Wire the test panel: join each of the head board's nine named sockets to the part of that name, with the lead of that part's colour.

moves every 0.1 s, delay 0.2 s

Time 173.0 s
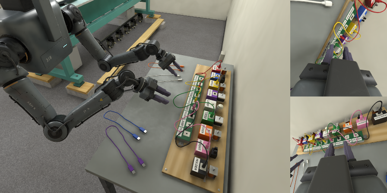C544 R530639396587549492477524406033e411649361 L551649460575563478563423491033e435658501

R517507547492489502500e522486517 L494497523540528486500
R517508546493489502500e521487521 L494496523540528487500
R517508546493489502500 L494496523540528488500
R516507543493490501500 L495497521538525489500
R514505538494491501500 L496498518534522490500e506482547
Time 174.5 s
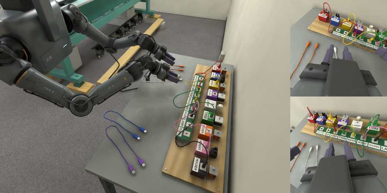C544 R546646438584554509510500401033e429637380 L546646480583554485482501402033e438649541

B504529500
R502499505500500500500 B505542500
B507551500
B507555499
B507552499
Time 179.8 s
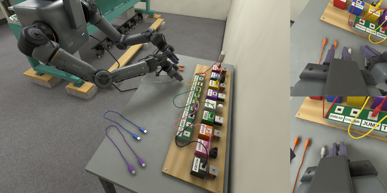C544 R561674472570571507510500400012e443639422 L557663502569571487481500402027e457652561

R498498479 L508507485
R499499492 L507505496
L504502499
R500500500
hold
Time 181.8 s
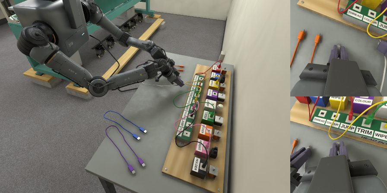C544 R560673458570571507510500400012e440641416 L558680491569571487482500402012e461648565

L499501499
R500499499 L499497499
R499497499 L499490499
R499492499501501499500 L500478500498499500500
R499487497503504499500 L502468501495496499500
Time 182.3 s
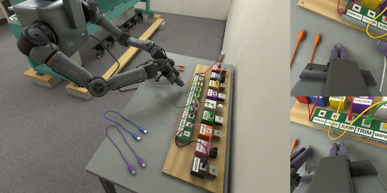C544 R559672458570571507510500401012e440641416 L558678491569571487482500402012e461648564

R496477491507510497500 L502458503490492497500
R492468486512517495500 L502451504484488496500
R489462481516523493500 L502448506477484495500
R488457478519526491500 L503449506472480495500e494505497
R487459478522528490500 L504454507468479497500e494505495
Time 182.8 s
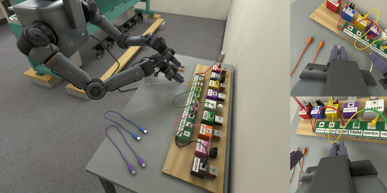C544 R556658452576564501486518403012e436645413 L559654493576563483499475403012e458652560

R488463479525528489500 L504459506465479498500e493507491
R488467482527527489500 L502465505466481499500
R487470483527527489500 L501470504470484500500
R489473485525524489500 L502479504478488500500
R491476486523521489500 L502487502486493500500
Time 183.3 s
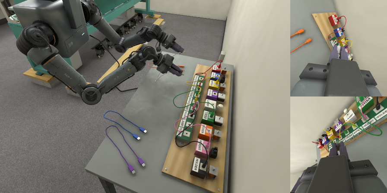C544 R549637441585552486451565442012e432647407 L560633496585549478529424442012e454656553

R493483490517515492500 L501494501493497500500
R496490494510509495500e504492490 L500498500
R498495497504504498500
hold
R500501500500500500500
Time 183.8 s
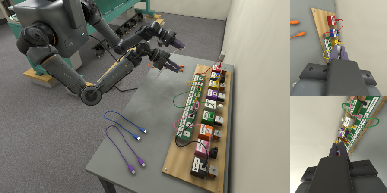C544 R545629436586545478450583475012e434643401 L561629496586546478533417455012e453656551

hold
hold
hold
hold
hold
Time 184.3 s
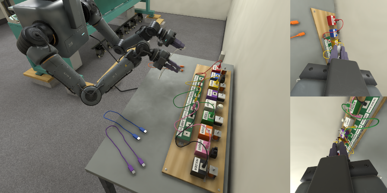C544 R545629436586545478450583475012e434643401 L561629496586546478532417455012e453656551

hold
hold
hold
hold
B500499496
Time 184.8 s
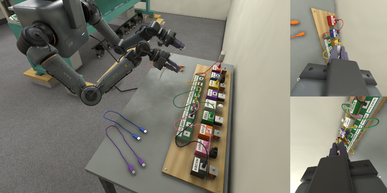C544 R545629436586545478450583475012e434643401 L561629496586546478532417455012e453656551

B500497485
B500495470
R500499498 B500494455
B500492444
B499491436
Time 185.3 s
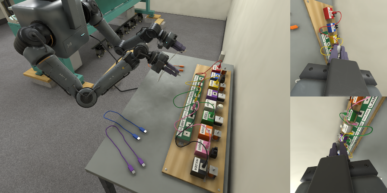C544 R540629420584545471448583479012e426643396 L560629479584546471528417452012e458656543

B499490432
B500490430
B500490433
B500491439
B500492447
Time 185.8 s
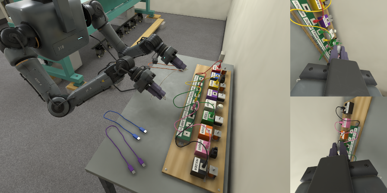C544 R515629376574545450445583493012e398643382 L550629428574546450515417446012e467656517

R500501501 B499494459
B499496473
B500498488
hold
hold
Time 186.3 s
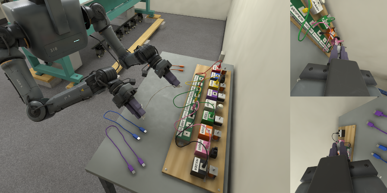C544 R497629356566545441444583501012e382643378 L539629403566546440508417445012e469656502

hold
hold
hold
hold
hold
